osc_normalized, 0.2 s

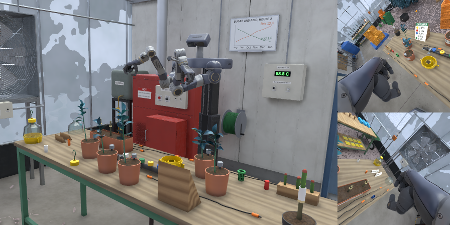R 635 -111 525, 11 -20 -97, 71 -67 22, 13, tips 17 27 107, 17 67 108, 6 43 74, -10 40 66, -21 39 60. L 452 322 482, 2 -1 -100, -10 -100 1, 13, tips 17 -27 106, 17 -67 108, 6 -44 74, -10 -40 66, -21 -39 60. Base. Camera 1642 1714 624, -59 -78 -18, -80 60 3

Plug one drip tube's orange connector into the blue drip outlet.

[0.089, -0.040, -0.110, -0.198, 0.101, 0.245, 0.73, 0.000, 0.000, 0.000, 0.000, 0.000, 0.000, 0.000, 0.000, 0.000, 0.000, 0.000, 0.000, 0.000, 0.000, 0.000, 0.000, 0.000, 0.000, 0.000, 0.000, 0.000, 0.72, 0.000, 0.000, 0.000, 0.000, 0.000, 0.000, 0.000, 0.000, 0.000, 0.000, 0.000, 0.000, 0.000, 0.000, 0.000, 0.000, 0.000, 0.000]
